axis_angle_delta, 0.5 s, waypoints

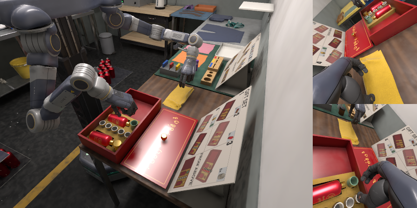R 406 -180 143, -4 -1 -100, 71 70 -4, 27, tips 15 26 124, 23 68 125, 7 68 125, -10 40 66, -21 39 59. L 517 243 85, -4 2 -100, -16 99 3, 55, tips 15 -12 124, 24 -81 125, 7 -82 125, -10 -40 66, -22 -39 60. Base. Camera 759 -550 631, -35 66 -66, 88 47 0

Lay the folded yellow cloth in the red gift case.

right position: -2.8 -4.9 0.6; rotation: 0.14 -0.43 0.89 5.6; thumb: 0.0 0.0 0.0; index: 0.0 0.1 0.0; middle: -0.1 0.0 -0.1; little: -0.1 0.0 0.0
left position: -0.7 -1.0 0.6; rotation: -0.15 -0.18 -0.97 9.3; gripper: 5.5; thumb: 0.0 0.1 0.0; index: 0.0 0.0 0.0; middle: 0.0 0.0 0.0; ring: 0.0 0.0 -0.1; little: 0.0 0.0 0.0
base: 0.0 0.0 0.0
